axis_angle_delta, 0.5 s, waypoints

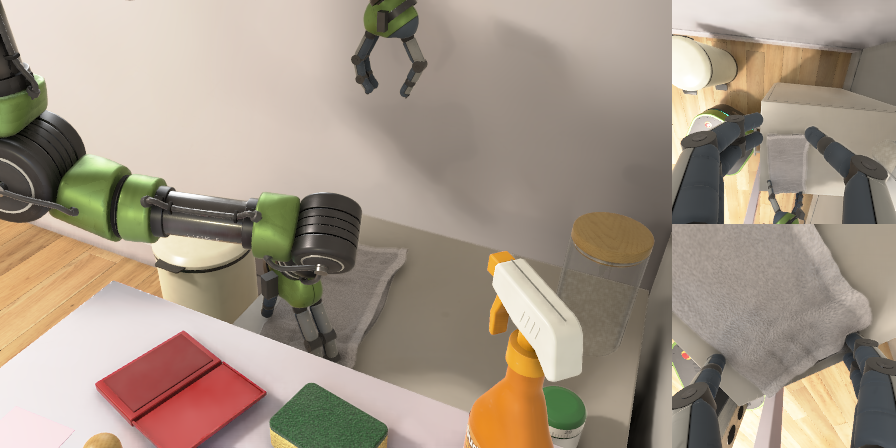R 344 -368 20, 0 4 -100, 5 -100 -4, 126, tips 0 -75 145, 12 74 146, -12 74 147. L 681 -137 247, 0 0 -100, 48 -88 0, 45, tips 0 32 145, 12 -31 146, -12 -30 147. Camera 21 -938 639, 47 69 -55, 82 -57 0

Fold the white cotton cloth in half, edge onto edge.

right position: 0.1 0.0 1.9; rotation: 0.17 0.14 -0.98 4.7; index: 0.0 -0.2 0.2; middle: 0.0 0.0 0.0
left position: 0.0 0.0 0.0; gripper: 4.5; thumb: 0.0 0.0 0.0; index: 0.0 0.0 0.0; middle: 0.0 0.0 0.0
